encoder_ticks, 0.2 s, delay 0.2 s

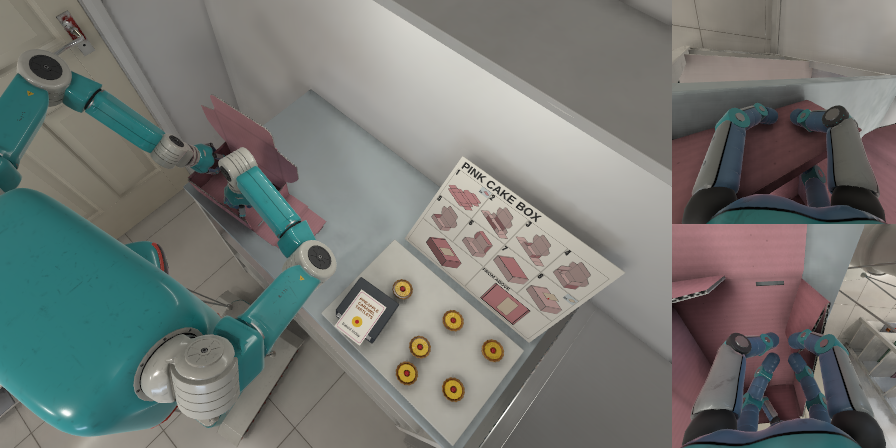R joints 57 13 -56 87 62 -94 -55, 402 21 922, -6 16 -98, -62 76 17, 19, tips 0 -16 123, 16 0 123, 0 16 123, -16 0 124. L joints 83 47 -112 108 -144 50 148, 496 194 882, 52 -6 -85, 67 64 37, 11, tips 0 18 121, 18 0 122, 0 -6 122, -6 0 121. Torso joints 523. Base. Camera 115 -464 1886, 36 22 -91, 53 -85 0
2700,2194,1414,3042,2750,974,1418,19,0,-16,123,16,0,123,0,16,123,-16,0,124,2990,2588,772,3281,406,2613,3728,11,0,18,121,18,0,122,0,-6,122,-6,0,121,523,0,0,2048

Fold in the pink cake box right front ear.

2629,2362,1492,3208,2768,1022,1364,80,0,-46,124,48,0,123,0,47,123,-47,0,124,2990,2588,773,3281,408,2614,3730,0,0,6,115,-12,-6,101,-1,24,95,22,-6,97,523,0,0,2048
